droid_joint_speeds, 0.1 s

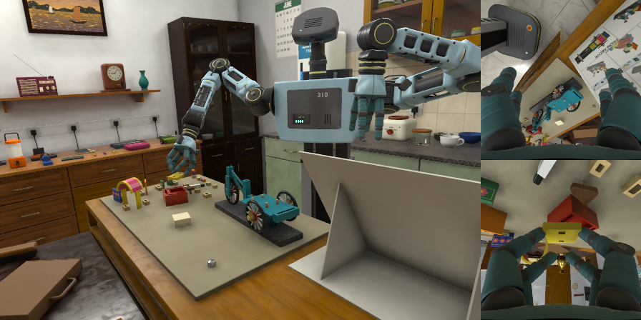R joints 37 132 -71 137 75 -13 -60, 354 -455 111, 62 0 -79, 1 100 1, 41, tips 19 -27 131, 19 30 131, -19 14 129, -19 -14 129. L joints 114 58 -88 111 -69 101 74, 414 207 281, 3 -8 -100, 95 30 0, 112, tips 19 66 131, 19 -66 131, -19 -66 131, -19 66 131. Torso joints 683. Base. Camera 1230 300 404, -85 -47 -23, -47 88 -6

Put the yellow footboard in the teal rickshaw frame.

[0.03, -0.63, 0.85, 0.01, -0.07, -1.02, 0.57, 0.76, 0.000, -0.024, 0.005, 0.005, 0.035, 0.005, 0.000, 0.029, 0.008, 0.000, -0.029, 0.008, 0.00, 0.00, 0.00, 0.01, 0.00, 0.00, 0.00, 0.00, 0.000, 0.000, 0.000, 0.000, 0.000, 0.000, 0.000, 0.000, 0.000, 0.000, 0.000, 0.000, 0.000, 0.000, 0.000, 0.00]
